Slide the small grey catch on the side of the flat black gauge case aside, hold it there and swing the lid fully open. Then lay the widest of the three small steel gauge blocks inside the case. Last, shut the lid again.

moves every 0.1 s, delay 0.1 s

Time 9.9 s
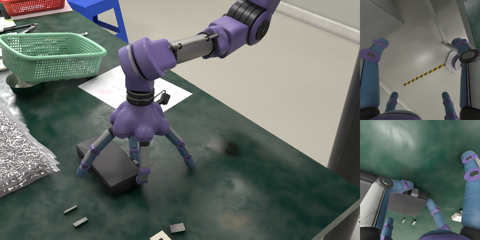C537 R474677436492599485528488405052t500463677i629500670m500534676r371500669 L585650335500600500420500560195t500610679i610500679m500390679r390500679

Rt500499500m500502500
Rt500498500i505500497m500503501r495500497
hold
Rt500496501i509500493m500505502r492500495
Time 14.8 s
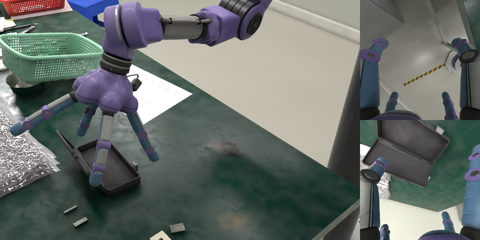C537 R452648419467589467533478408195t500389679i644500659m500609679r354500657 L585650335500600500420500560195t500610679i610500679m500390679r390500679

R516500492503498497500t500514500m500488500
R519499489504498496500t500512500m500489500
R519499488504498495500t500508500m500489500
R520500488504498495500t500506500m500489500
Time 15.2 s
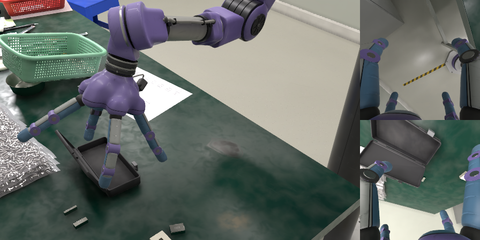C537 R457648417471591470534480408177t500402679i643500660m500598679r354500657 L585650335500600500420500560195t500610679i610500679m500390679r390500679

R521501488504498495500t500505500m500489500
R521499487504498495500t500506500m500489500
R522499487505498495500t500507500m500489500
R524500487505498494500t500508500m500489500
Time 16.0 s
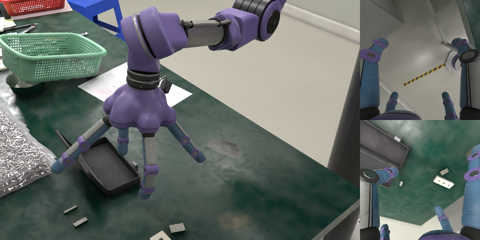C537 R479649406489598482538487408132t500419679i643500660m500571679r354500657 L585650335500600500420500560195t500610679i610500679m500390679r390500679

R528519484506497493500t500508500m500488500
R521522488504498495500t500508500m500488500
R515522491502499497500t500511500m500487500
R511521494502499497500t500512500m500487498
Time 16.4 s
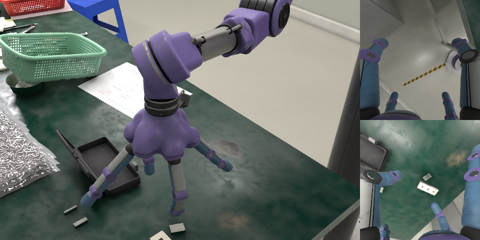C537 R492656399499600491541492409108t500430679i643500660m500557679r354500657 L585650335500600500420500560195t500610679i610500679m500390679r390500679

R509520495502499497500t500512499m500487492
R507519496t500513499m500488488
R505519497t500513500m500487487
R502517498500499500500t500512497m500489491
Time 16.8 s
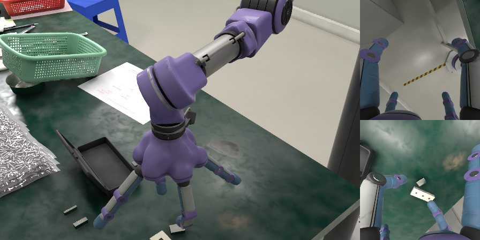C537 R496665397503600494541493409075t500445679i643500660m500540672r354500657 L585650335500600500420500560195t500610679i610500679m500390679r390500679

R501514499t500511491m500489495
R500508500t500511487
Rt500511488
Rt500511493
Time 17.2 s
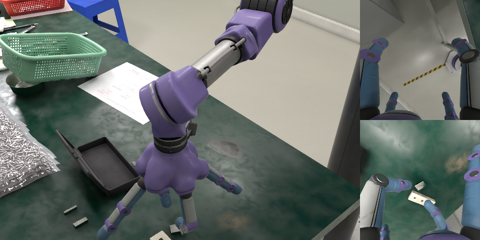C537 R497671396503600494542493410046t500461670i643500660m500527663r354500657 L585650335500600500420500560195t500610679i610500679m500390679r390500679

Rt500508497
Rt500506499
Rt500497502m500497498r501500501
Rt500500499i499500500m500487493r504500504
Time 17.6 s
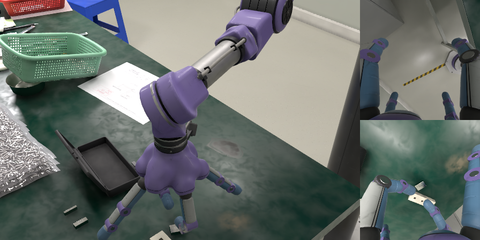C537 R497671396503600494542493410033t500473663i643500660m500525662r354500657 L585650335500600500420500560195t500610679i610500679m500390679r390500679

Rt500502500i503500497m500500501r501500500
R500505500t500504499i505500496r499500499
R500512500i503500497m500507504r496500497
R500517500i504500496
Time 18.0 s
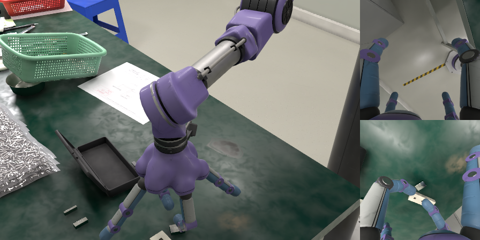C537 R497672396503600494542493410028t500474663i642500661m500522661r358500661 L585650335500600500420500560195t500610679i610500679m500390679r390500679

R500518501r498500498
R501517501
R500514500
R500509499
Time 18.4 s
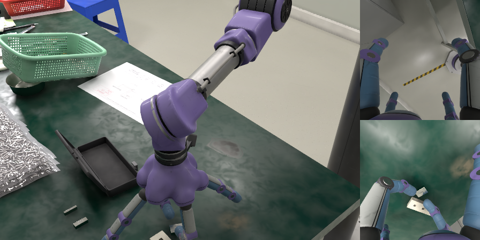C537 R497679396503600494542493410031t500475663i646500658m500525663r354500657 L585650335500600500420500560195t500610679i610500679m500390679r390500679

hold
hold
Rt500505500m500495500
hold
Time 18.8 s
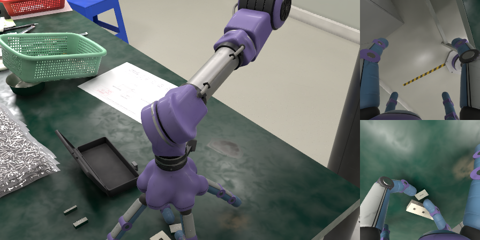C537 R497681396503600494542493410031t500475663i646500657m500525663r354500658 L585650335500600500420500560195t500610679i610500679m500390679r390500679

Rt500505500m500495500
Rt500505500m500495500
Rt500505500m500495500
Rt500500499m500495500
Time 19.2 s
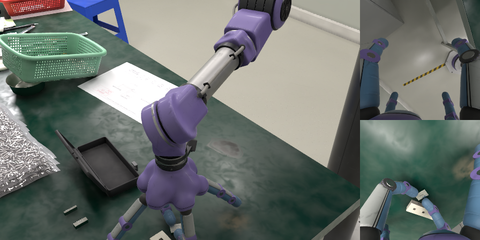C537 R497681396503600494542493410017t500482663i646500657m500519663r354500658 L585650335500600500420500560195t500610679i610500679m500390679r390500679

Rt500501499m500499499
Rt500503498i498500502m500497497r502500502
Rt500505497i493500506m500494495r507500506
Rt500504498i492500506m500494496r507500506
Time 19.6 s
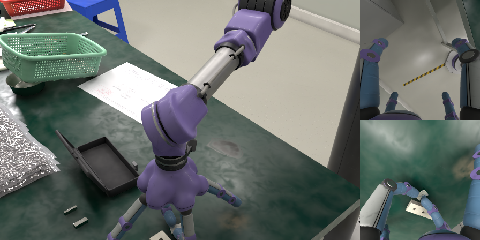C537 R497681396503600494542493410014t500484662i645500658m500517663r355500658 L585650335500600500420500560195t500610679i610500679m500390679r390500679

Ri492500506r508500506
Ri492500506r508500506
Ri492500505r508500506
Ri492500505r508500505
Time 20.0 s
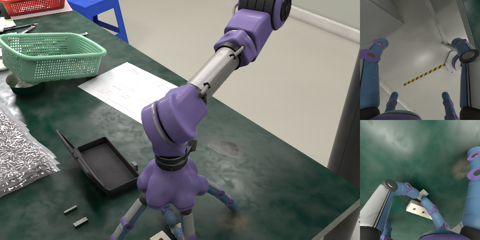C537 R497681396503600494542493410014t500484662i636500665m500517663r364500665 L585650335500600500420500560195t500610679i610500679m500390679r390500679

Ri492500505r508500505
R500500500i492500505r508500505
R501495501i492500505r508500505
R501490501i491500505r508500505
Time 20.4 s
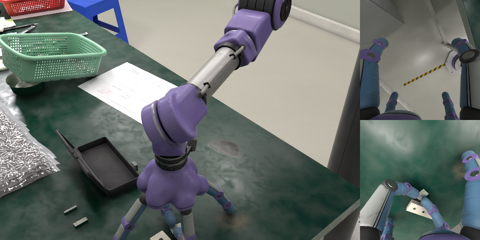C537 R497681396503600494542493410013t500484663i628500671m500517663r371500671 L585650335500600500420500560195t500610679i610500679m500390679r390500679

R500484500i491500504
R499479500
R496473504
R491468509
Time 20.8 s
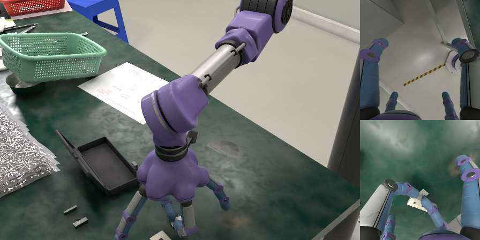C537 R497675396503600493542493410013t500484663i617500676m500517663r379500675 L585650335500600500420500560195t500610679i610500679m500390679r390500679

R484465515500498499500
R479464521
R474465527501498499500
R471468530501497499500
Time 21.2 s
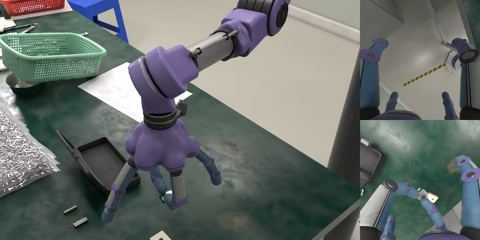C537 R491660402503600493544492410013t500484663i616500676m500517663r379500675 L585650335500600500420500560195t500610679i610500679m500390679r390500679

R467478533501496499500
R464487536501496499500
R463494538501497499500
R462498538501497499500
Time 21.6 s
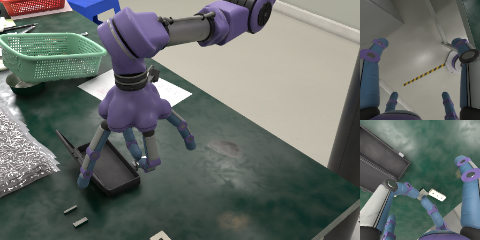C537 R477650416504600494548493413013t500484663i616500676m500517663r379500675 L585650335500600500420500560195t500610679i610500679m500390679r390500679

R463500538501496499500
R463500538501496499500
R463501538501496500500
R465506536500497500500
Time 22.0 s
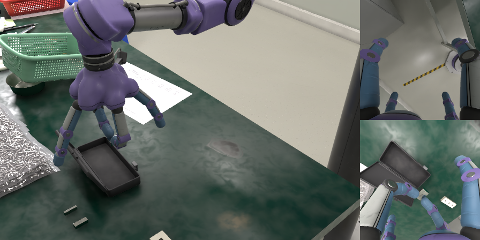C537 R461650432506600495553493415013t500484663i616500676m500517663r379500675 L585650335500600500420500560195t500610679i610500679m500390679r390500679

R472520529500498500500
R480534521500498500500
R489539511
R496536504
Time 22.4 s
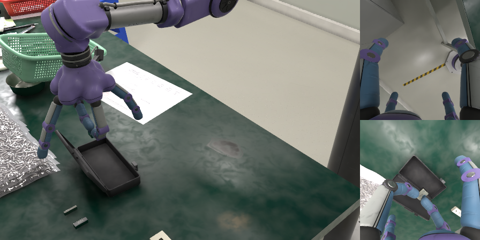C537 R448658445507600496556492418013t500484663i616500676m500517663r379500675 L585650335500600500420500560195t500610679i610500679m500390679r390500679

R500522500
R501508499
hold
hold
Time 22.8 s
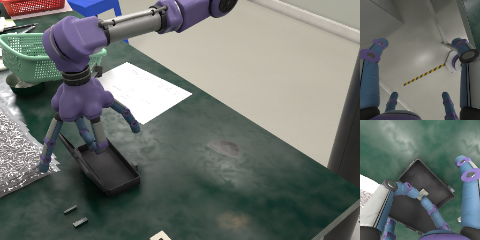C537 R447668446507600496557493418013t500484663i616500676m500517663r379500675 L585650335500600500420500560195t500610679i610500679m500390679r390500679

hold
hold
R501500499
hold
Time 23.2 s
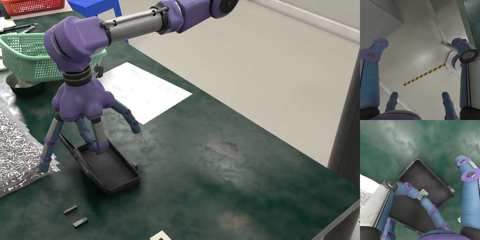C537 R447668446506600496557493418013t500484663i616500676m500517663r379500675 L585650335500600500420500560195t500610679i610500679m500390679r390500679

hold
hold
R499509499i501500500m499496497r499500499
R499517499t500503498i504500499m499496498r497500498
R499520499i507500497m499497498r496500497
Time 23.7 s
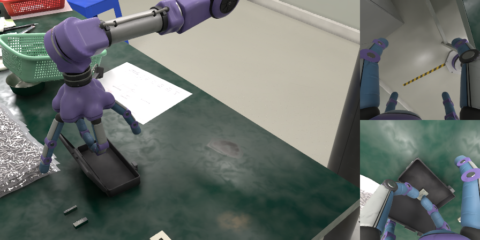C537 R447669446506600496557493418013t500484663i616500676m500517663r379500675 L585650335500600500420500560195t500610679i610500679m500390679r390500679

R498518498t500502499i508500496r495500497
R498515498i509500495m499497498r494500496
R498512499i508500495m499498498r494500496
R498509500i507500496r494500496
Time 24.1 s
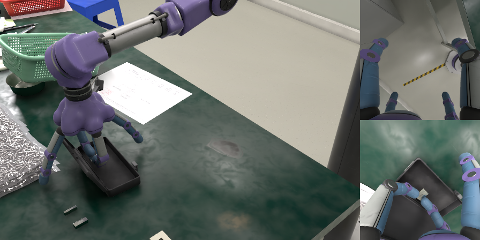C537 R447677445507600496557493418013t500484663i625500672m500517663r374500672 L585650335500600500420500560195t500610679i610500679m500390679r390500679

R499507499i505500497m499498499r495500497
Rt500501499i504500497r496500497
R500501500i502500499m500498499r498500499
Ri499500500m500499499r501500501
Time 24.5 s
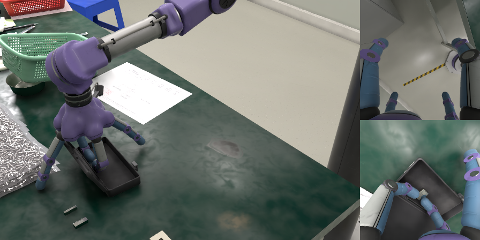C537 R446680445506600496557493418014t500484662i632500668m499517663r367500668 L585650335500600500420500560195t500610679i610500679m500390679r390500679

Rt500499500i498500502m500501499r502500502
Rt500496500m500503499
Rt500494501i499500501m500505500
Rt500494500i506500495r494500495
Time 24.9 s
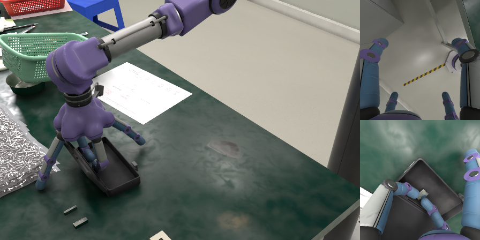C537 R446680445506600496557493418016t500483662i632500668m499518662r368500669 L585650335500600500420500560195t500610679i610500679m500390679r390500679

Rt500497500i510500492r490500492
Ri511500491r489500491
Rt500499501i508500493r491500493
Ri505500496
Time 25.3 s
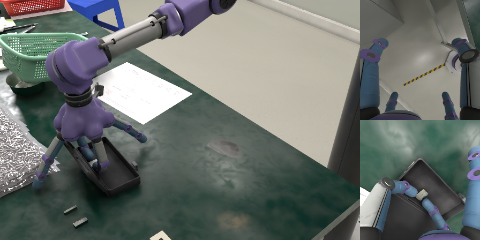C537 R446680445506600496557493418025t500478662i640500662m499522663r360500662 L585650335500600500420500560195t500610679i610500679m500390679r390500679

Rt500498501i503500498
Ri502500499r499500499
hold
hold
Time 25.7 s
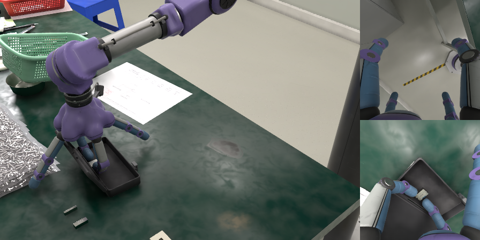C537 R446680445506600496557493418025t500478663i646500658m499522663r355500658 L585650335500600500420500560195t500610679i610500679m500390679r390500679

R500492500
R500483500
R500474498499500502500
R501468496499500504500t500501500
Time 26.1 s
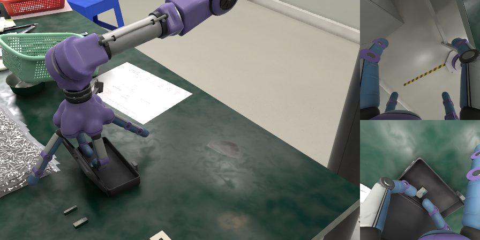C537 R446677445506600496557493418026t500476663i646500658m499522663r354500658 L585650335500600500420500560195t500610679i610500679m500390679r390500679

R502462494499500507500
R500458490498499510500
R488463483497499511500
R475473477496500511500
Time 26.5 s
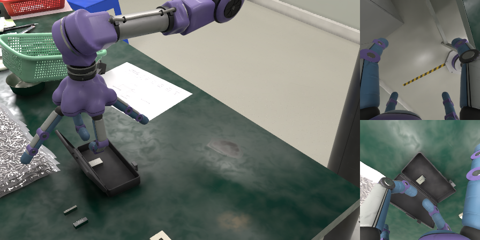C537 R446661442495600493557497418026t500477663i646500658m499522663r354500658 L585650335500600500420500560195t500610679i610500679m500390679r390500679

R468489474495500509500
R469504476496500507500
R479516485
R491522493
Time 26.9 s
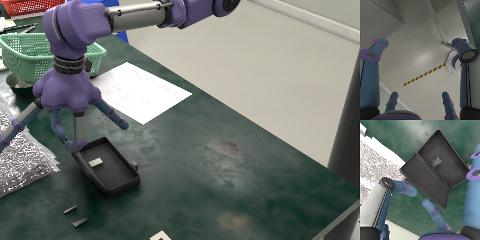C537 R434655432483598487558500418025t500477663i646500658m499522663r354500657 L585650335500600500420500560195t500610679i610500679m500390679r390500679

R498516498499500502500
R499506499
hold
hold
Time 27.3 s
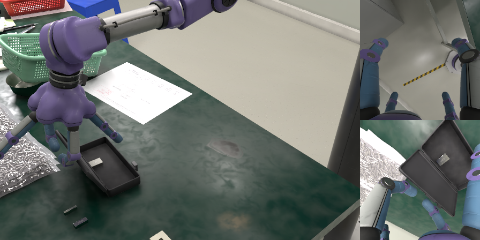C537 R432661430481597487558500418025t500477663i646500658m499522663r354500657 L585650335500600500420500560195t500610679i610500679m500390679r390500679

R506506504
R513510508500500499500
R517504511501500498500
R517494512502500497500
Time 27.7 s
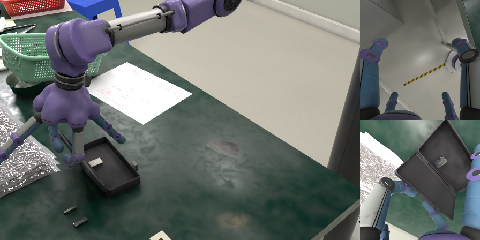C537 R434663432481597486558500418025t500477663i646500658m499522663r354500657 L585650335500600500420500560195t500610679i610500679m500390679r390500679

R519491513503500495500
R521494514503500495500
R521498515503500495500
R521502515503500495500
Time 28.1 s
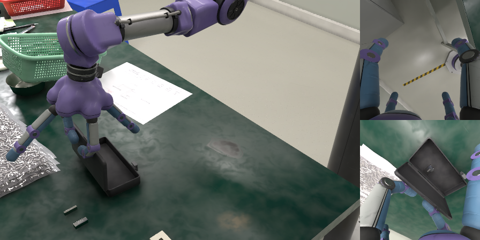C537 R444660438486598490558500418025t500477663i646500658m499522663r354500657 L585650335500600500420500560195t500610679i610500679m500390679r390500679

R519505513503500495500
R518508511503500495500
R516510510503500496500
R514511509503500496500
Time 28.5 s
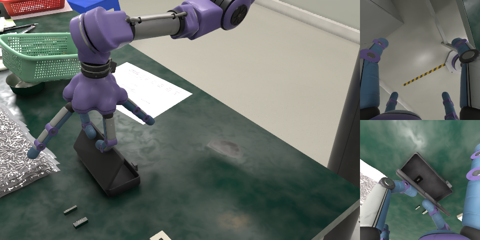C537 R451662444491599493557500418025t500477663i646500658m499522663r354500657 L585650335500600500420500560195t500610679i610500679m500390679r390500679

R512511508502500496500
R509511507
R507512505
R506511504
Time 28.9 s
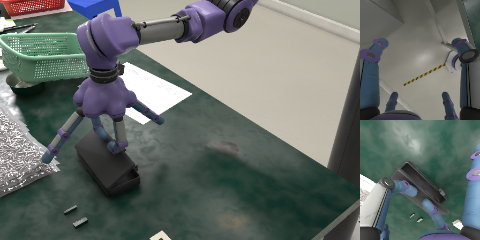C537 R456667447495600496557500418025t500477663i646500658m499522663r354500657 L585650335500600500420500560195t500610679i610500679m500390679r390500679

R505509503
R504508503
R502507501
R502506501
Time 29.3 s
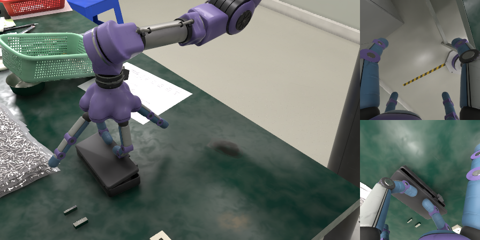C537 R459671449495600496557500418025t500477663i646500658m499522663r354500657 L585650335500600500420500560195t500610679i610500679m500390679r390500679

R502505501
R501504501
R501503501
R501503501
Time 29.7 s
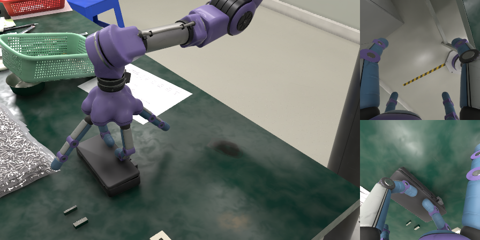C537 R459673449495600496557499418025t500477663i646500658m499522663r354500657 L585650335500600500420500560195t500610679i610500679m500390679r390500679

hold
R500502500
hold
hold
